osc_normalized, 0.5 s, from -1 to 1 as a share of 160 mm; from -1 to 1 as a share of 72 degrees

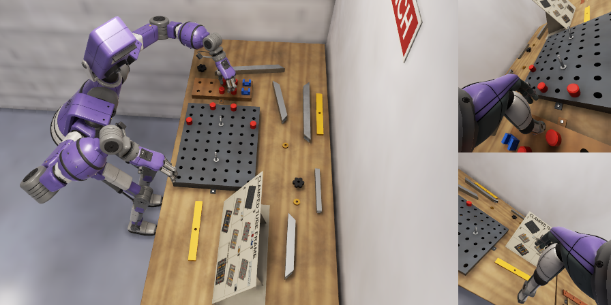R 346 -381 367, 0 0 -100, 100 0 0, 96, tips 15 -12 123, 21 106 124, 4 106 125, -13 107 122. L 507 282 108, 0 0 -100, -70 71 0, 49, tips 15 -15 124, 24 -78 126, 7 -79 125, -10 -41 66. Base. Camera 683 -1081 1529, -7 56 -82, 100 9 -2

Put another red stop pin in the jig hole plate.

[0.000, 0.000, 0.000, 0.000, 0.000, 0.000, -1.00, 0.000, 0.000, 0.000, 0.000, 0.000, 0.000, 0.000, 0.000, 0.000, 0.000, 0.000, 0.000, -0.139, 0.176, -0.178, 0.000, 0.000, 0.000, -0.01, 0.000, 0.000, 0.000, 0.000, 0.000, 0.000, 0.000, 0.000, 0.000, 0.000, 0.000, 0.000, 0.000, 0.000, 0.000]
